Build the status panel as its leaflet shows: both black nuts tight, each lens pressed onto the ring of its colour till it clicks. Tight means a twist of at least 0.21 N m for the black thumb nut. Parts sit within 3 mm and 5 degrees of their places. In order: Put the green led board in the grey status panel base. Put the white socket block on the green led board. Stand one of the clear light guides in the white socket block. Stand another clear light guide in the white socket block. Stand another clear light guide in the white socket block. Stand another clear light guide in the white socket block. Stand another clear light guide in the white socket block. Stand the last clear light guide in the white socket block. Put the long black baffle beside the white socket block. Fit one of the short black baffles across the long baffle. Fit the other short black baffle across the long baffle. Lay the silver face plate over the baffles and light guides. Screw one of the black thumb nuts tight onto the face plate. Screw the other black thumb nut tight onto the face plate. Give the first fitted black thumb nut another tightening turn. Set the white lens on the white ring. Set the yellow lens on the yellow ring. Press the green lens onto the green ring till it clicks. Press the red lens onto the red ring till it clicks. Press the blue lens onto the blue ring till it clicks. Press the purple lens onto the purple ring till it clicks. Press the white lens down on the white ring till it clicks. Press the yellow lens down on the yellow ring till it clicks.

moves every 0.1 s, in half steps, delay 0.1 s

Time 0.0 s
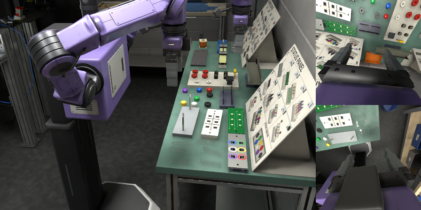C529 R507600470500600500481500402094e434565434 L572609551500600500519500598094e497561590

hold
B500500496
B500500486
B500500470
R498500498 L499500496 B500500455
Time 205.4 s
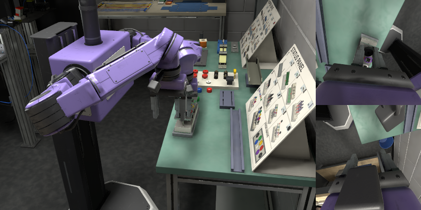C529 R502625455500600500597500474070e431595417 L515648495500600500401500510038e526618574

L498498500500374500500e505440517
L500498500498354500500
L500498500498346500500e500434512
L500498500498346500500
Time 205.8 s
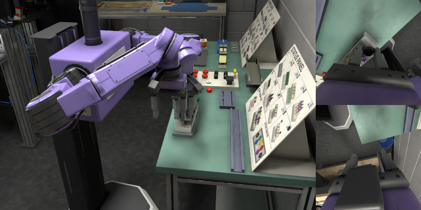C529 R502625455500600500597500474070e431595417 L515648495500600501413501451036e526608576

L500498500500344500500e493436507
L500498500500344500500
L500498500500344500500e487438506
L500498500500344500500
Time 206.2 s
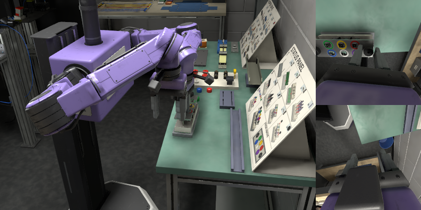C529 R502625455500600500597500474070e431595417 L514648495500600501477501403036e525598578

L500500500498344500500e481436505
L500500500498344500500
L500500500500344500500e475438502
L502498502500344500500
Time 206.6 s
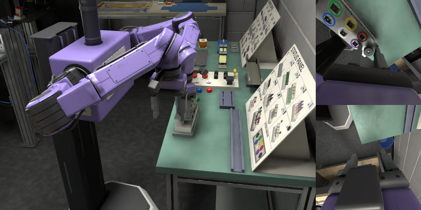C529 R502625455500600500597500474070e431595417 L514648495500600500557500418036e522588578

L502498500500344500500e468440497
L502498500500344500500
L500500500500344500500e459442491
L500500500500344500500
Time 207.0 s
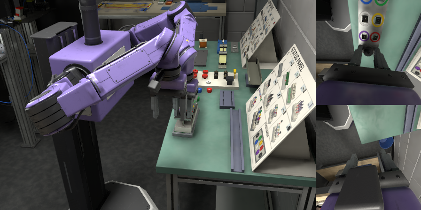C529 R502625455500600500597500474070e431595417 L515648495500600500599500486036e516578577

L500498500500344500500e453444490
L500498500500344500500
L500498500498344500500e448450485
L500500500500344500500
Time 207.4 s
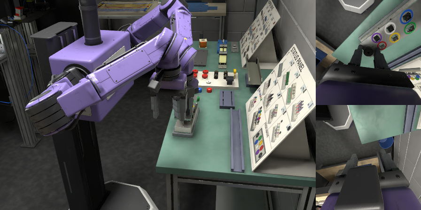C529 R502625455500600500597500474070e431595417 L514648495500600501577500564036e508569575

L500500502500344500500
L502498502500344500500e437460478
L502498500500344498500
L500498500500344498500
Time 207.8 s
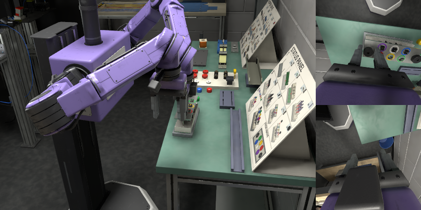C529 R502625455500600500597500474070e431595417 L514648495500600501505499600036e499563571

L500500500500344498500e445476479
L500498500498352498500e458484483
L502500500498392500500
L502500500498436500500
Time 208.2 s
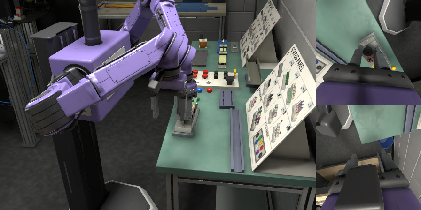C529 R502625455500600500597500474070e431595417 L514648495500600501431500572036e491560568

hold
hold
hold
hold
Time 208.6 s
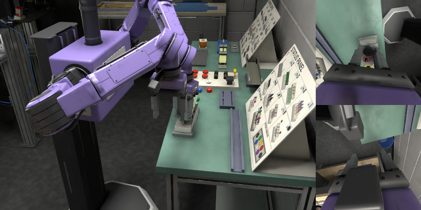C529 R502625455500600500597500474070e431595417 L515648495500600500418500558036e490559568

hold
L500500502502546500488
L500500502502592500500
L500500500500632500500e561524524
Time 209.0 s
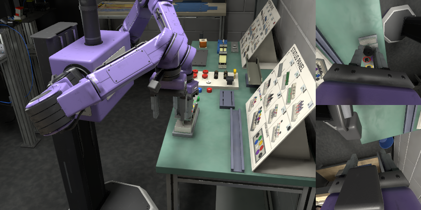C529 R502625455500600500597500474070e431595417 L515648495500600500429500571027e492560569

L500500500500648502500
L500500500500654502500
L500500500500656502495e569542525
L500500502500656500500
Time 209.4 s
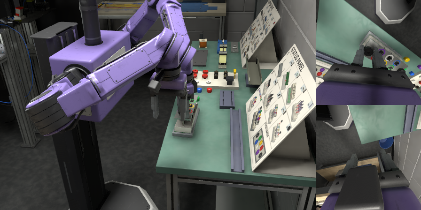C529 R502625455500600500597500474070e431595417 L515648495500600500501500600027e502565573

L500500502500656500500e565550523
L500500502500656500500
L500500502502656500500e558558516
L500500502502654502500
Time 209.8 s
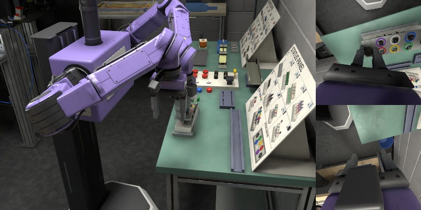C529 R502625455500600500597500474070e431595417 L515648495501600500575500566027e511572576

L500500502502654500500e551564510
L500500502502656502500
L500500502500656502500e541564507
L500500502500656502500e538566504
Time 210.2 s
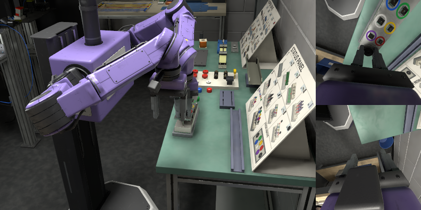C529 R502625455500600500597500474070e431595417 L515648495500600500599500490027e518581578

L500500502500656502500
L500500502500656500500e530568501
L500500502500656500500
L500500502500656500500e523570496
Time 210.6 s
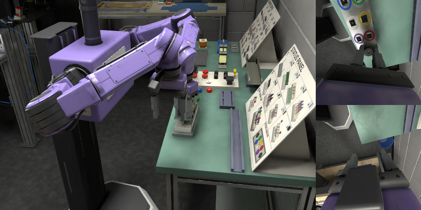C529 R502625455500600500597500474070e431595417 L515648495500600500560500420027e523591578

L500500502500656500500
L500500502500656500500e515570492
L500500500502656500500
L500500500502656500500e508570491
